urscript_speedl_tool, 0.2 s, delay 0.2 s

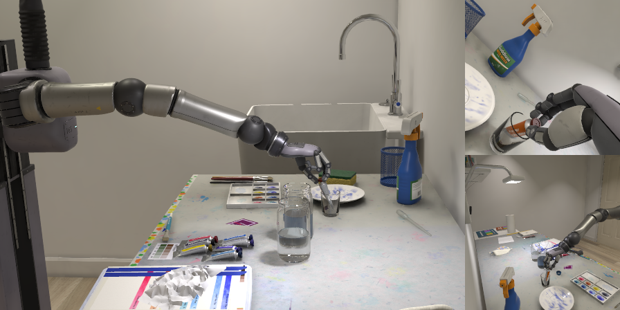R 193 411 1407, 40 91 -3, 89 -40 -24, 8, tips 12 29 104, 20 50 105, 5 51 105, -8 35 48. Camera 1265, -1 24 97, 100 4 0

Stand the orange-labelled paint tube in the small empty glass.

speedl(in_tool([0.000, -0.002, 0.003, 0.00, 0.00, 0.00]), a=5)
rq_move(255)
set_thumb([0.000, 0.000, 0.000])
set_index([0.000, 0.000, 0.000])
set_middle([0.000, 0.000, 0.000])
set_ring([0.000, 0.000, 0.000])
